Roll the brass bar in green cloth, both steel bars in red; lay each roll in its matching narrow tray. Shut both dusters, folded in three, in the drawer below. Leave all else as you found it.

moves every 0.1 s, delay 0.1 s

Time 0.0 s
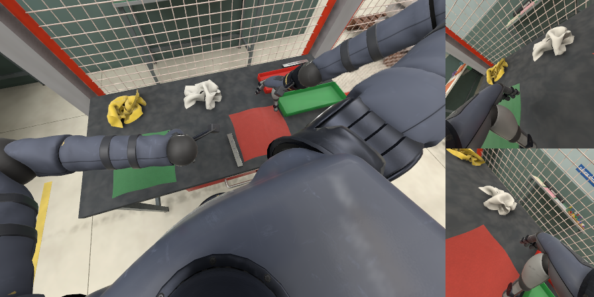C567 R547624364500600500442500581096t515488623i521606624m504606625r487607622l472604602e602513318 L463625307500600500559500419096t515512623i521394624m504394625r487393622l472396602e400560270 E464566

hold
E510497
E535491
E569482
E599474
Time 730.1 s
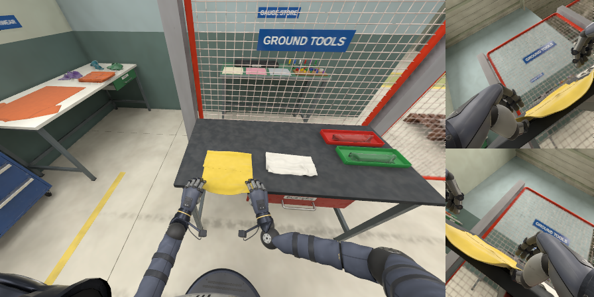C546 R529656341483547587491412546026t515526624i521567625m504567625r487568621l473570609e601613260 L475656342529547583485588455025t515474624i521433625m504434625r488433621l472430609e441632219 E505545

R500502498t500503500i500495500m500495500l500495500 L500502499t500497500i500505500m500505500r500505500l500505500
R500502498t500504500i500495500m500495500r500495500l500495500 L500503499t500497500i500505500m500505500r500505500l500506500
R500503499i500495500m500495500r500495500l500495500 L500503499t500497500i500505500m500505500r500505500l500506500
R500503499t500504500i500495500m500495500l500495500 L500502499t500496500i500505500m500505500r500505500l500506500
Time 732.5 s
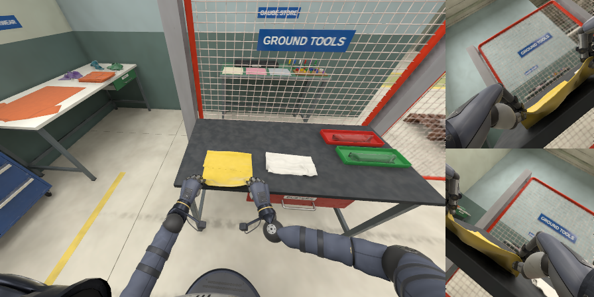C546 R529648344485563576488422561000t517540625i520551626m504549626r487547622l473549609e607607261 L475648347526563573480578440000t515458624i521450626m505452626r488453622l472451610e428632224 E505545

R501486515489500498500t502532484i498480491m501490495 L501486518490500504500
R501488517489500498500t503534482i498478489m501489494 L502488519490500503500
R502489519489500498500t502535482 L502489520489500503500
R501491519489500498500t502536481i496478489 L502491520489500504500
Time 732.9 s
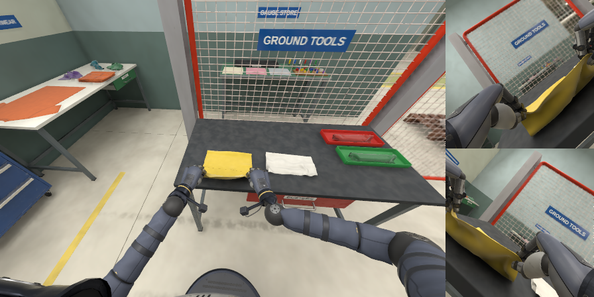C546 R530643351487575565485434574000t518541624i521551626m503545624r487547622l473549609e609600267 L476643355522575562476566429000t515457624i521450626m505452626r488453622l472451610e417630240 E505545

R501493520489500498500i497477489 L502493521490500504500
R501495521489500498500 L501496522490500504500
R502497520489500498500e497481521 L501497522490500504500
R502498520489500498500e496480522 L502497522490500503500
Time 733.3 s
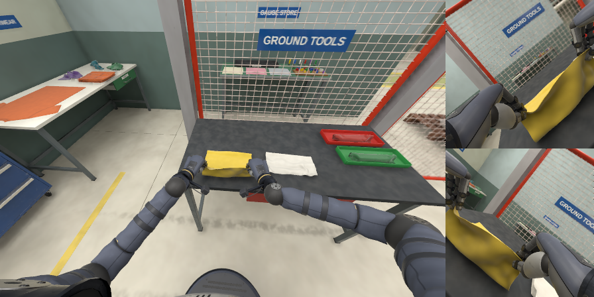C546 R530641360490585551483448584000t518541624i522551626m503544624r487547622l473549609e608593276 L476642364517585550473552419000t515457624i521450626m505452626r488453622l472451610e413626258 E505545

R502498520490500498500 L502498521490500503500
R501499516492500498500 L502499517492500503500
R501498511495500499500 L501498511495500502500e499491520
R500499505497500499500 L501498505e498494511
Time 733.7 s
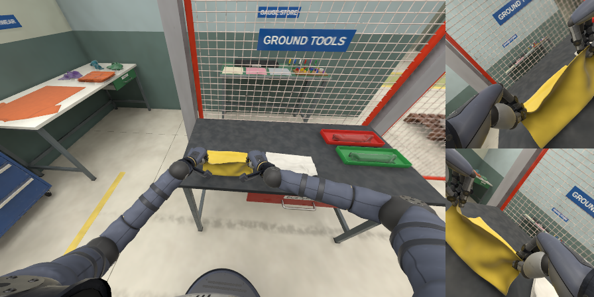C546 R531641366492591541482458589000t518542624i522551626m503544624r487547622l473549609e606588282 L477641371513591540471542414000t515457624i522449626m505452626r488453622l472451610e414622268 E505545

L500499501499500500500e499498503
R500499499500500500500
hold
R501500500
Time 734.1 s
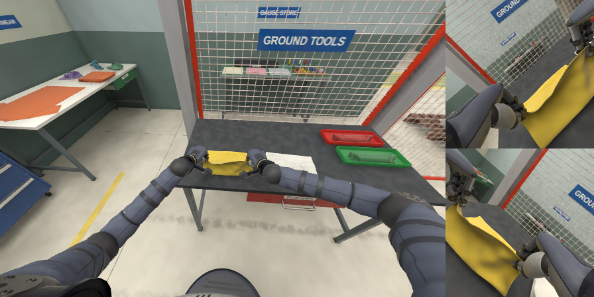C546 R531641367492592540482460590000t518542624i522551626m503544624r487547622l473549609e606587284 L477641372513592538471540413000t515457624i522449626m505452626r488453622l472451610e413621271 E505545

hold
hold
hold
hold
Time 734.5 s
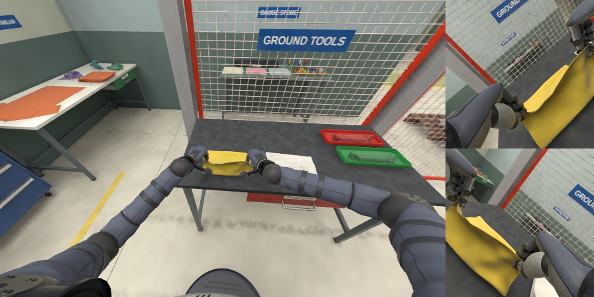C546 R531641367492592540482460590000t518542624i522551626m503544624r487547622l473549609e606587283 L477641372513592538471540413000t515457624i522449626m505452626r488453622l472451610e413621271 E505545

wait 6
R500501505497500500500 L500501506498500501500
R501503511495501499500 L501502511495500502500
R501504515493501498500 L502503515493500502500
R500505517491500498500 L502505518491499503500
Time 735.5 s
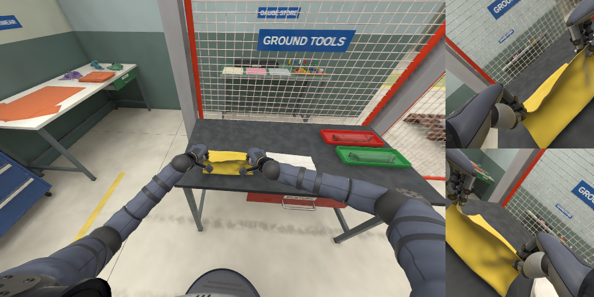C546 R532642370494594535482465592000t518542624i522552626m503544624r487547622l473549609e604586286 L477642375511594533470535411000t515457624i522449626m505452626r488453622l472451610e414620274 E505545

R501505517490501498500 L501506518491499503500
R501506516491501499500 L502506517491499503500
R501507515492500499500e486488515 L502507516492500503500
R501508514492500498500 L502507516493500502500t504467482
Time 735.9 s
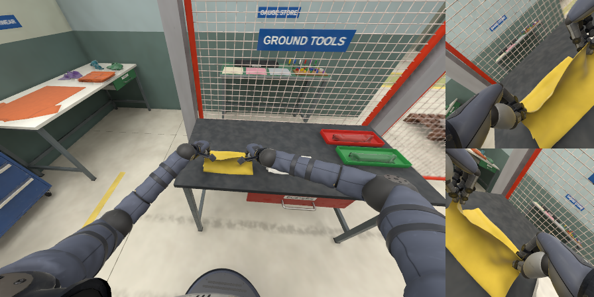C546 R532645377496598521482478596000t518542624i522552626m503544624r487547622l473549609e599581292 L478645382507598520470521407000t515457624i522449626m505452626r488453622l472451610e419615285 E505545

R501509514492500498500 L501509516492500503500
R501510514492500498500 L502510516492500503500
R501511514492500499500 L502511515493500502500
R501512513493500499500 L502512513493500502500
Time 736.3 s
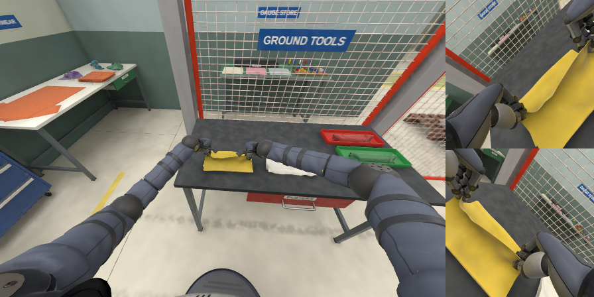C546 R533650383499600507481493598000t518542624i522552626m503544624r487547622l473549609e589577299 L479650390503600507469507405000t515457624i522449626m505452626r488453622l472451610e428609295 E505545

R501512512493500498500 L501513512493500503500
R501513510493500498500 L501513511494500503500
R501512508494501499500 L501512509495500502500
R500509506496501499500 L501509506496500501500
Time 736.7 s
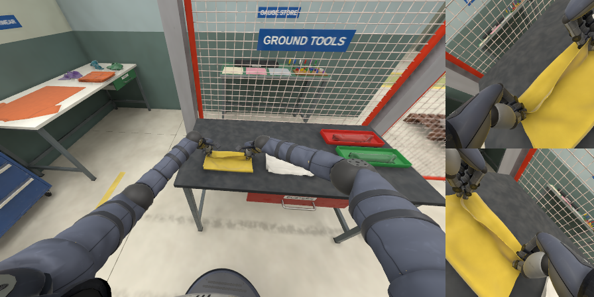C546 R533656388501600496482504598000t518542624i522552626m503544624r487547622l473549609e579578303 L479656394499600497469497405000t515457624i522449626m505452626r488453622l472451610e435603301 E505545

R500504503498500499500 L501504503
Rt502533482
hold
hold
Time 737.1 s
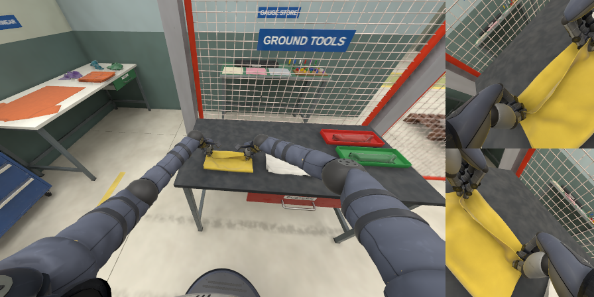C546 R533657389501600495482506598000t518542624i522552626m503544624r487547622l473549609e577579303 L479657395499600495469495405000t515457624i522449626m505452626r488453622l472451610e437602303 E505545

hold
hold
L499501500
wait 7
R499499505505500501500t502531484i497478490m502495497r500501500l499501500 L502500505504500499500t504469483i497519491m500510494r500499500l500499500
R498498510509500502500t500514493i499495498m500506501r499509501l498508501 L503499510508500497500t502487493i499505497m499497498r499488502l498492501
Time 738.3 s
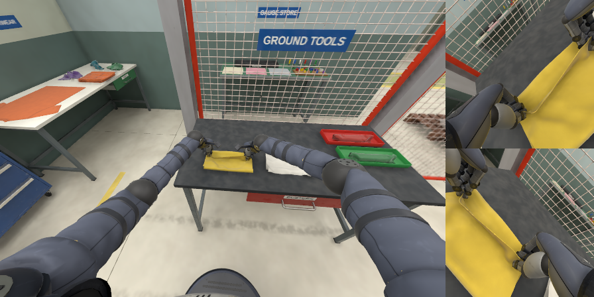C546 R533657389501600496482504598000t518542624i522552626m503544624r487547622l473549609e577579303 L479657396499600496469496405000t515457624i522449626m505452626r488453622l472451610e437603303 E505545

R497499512510500502500t498486501i500517502m499525503r498526502l497523502 L504498511510500497500t500514500i501481502m499476502r499478502l497476502
R497499512509500502500t497470501i499528500m500532502r500532501l499531500 L504498512509499498500t499531501i500473500m499471500r499469500l500468500
R497498512507500501500t497465501i499529498m501530501r500522500 L504499512507499498500t500536501i499470499m500474500r501478499
R497498513505500501500t499477500m502514499r502509498 L504499512505500498500t500524500m500487498r501488498
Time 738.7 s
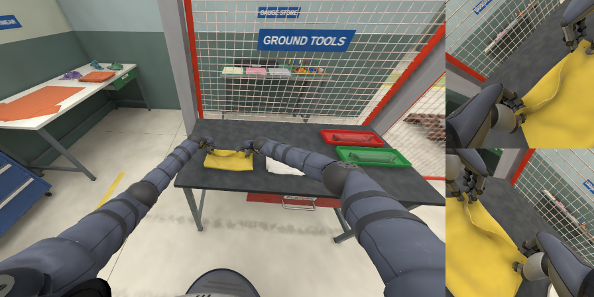C546 R532656395498600510482490598030t515525625i521570627m503570627r486574623l470574611e576581303 L481656401503600509470510405029t515474625i522430627m504429627r486428623l470425611e438603302 E505545

R498500512503500501500t500492499i500507499m500508499r501506498l502507499 L504499511t500509499i499492499m500492499r501493499l501494499
R499501510r501505499 L503499509t500501500
R499500506 L502500505501500500500
Ri500499500m500501500
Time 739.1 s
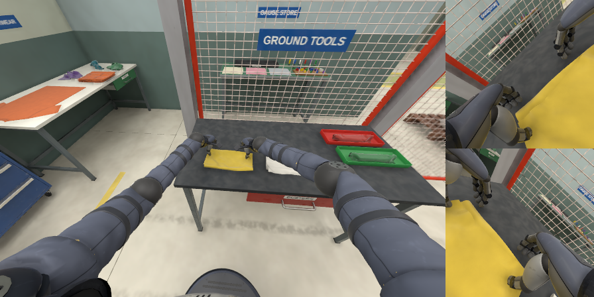C546 R531656400497599513482486597056t515511624i521583626m504582625r487582621l472584609e571582303 L482656405504599512470513406057t515489624i521417625m504418625r488418622l472415610e441601304 E505545

hold
hold
R501494495498501499500e506492502 L500494496498499501500
R501489492496502499500 L500489493496498501500
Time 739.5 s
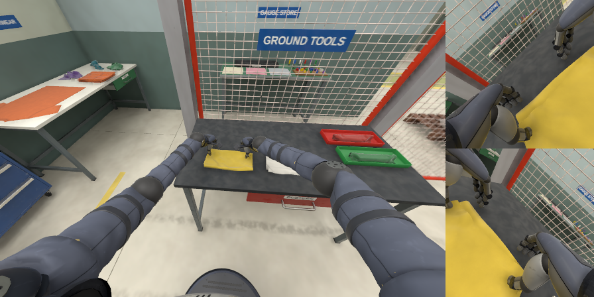C546 R531656400498599513482486597056t515511624i521582626m504582625r488583622l472585609e571582304 L482656406505599513470514406057t515489624i521417625m504418625r488417622l472415610e441601304 E505545

R500491495 L500491495
hold
hold
hold
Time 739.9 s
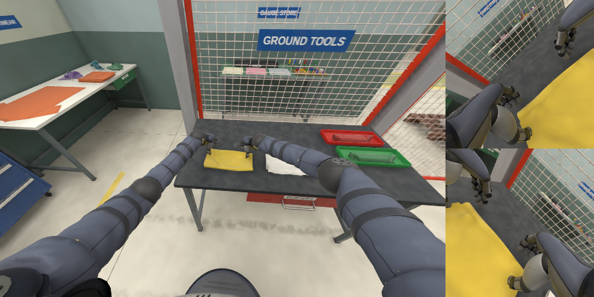C546 R531653398499599510484490598056t515511624i521582626m504582625r488583622l472585609e574579304 L482653404503599510471510405057t515489624i521417625m504417625r488417622l472415610e440601304 E505545

hold
hold
L501499500
R500500499
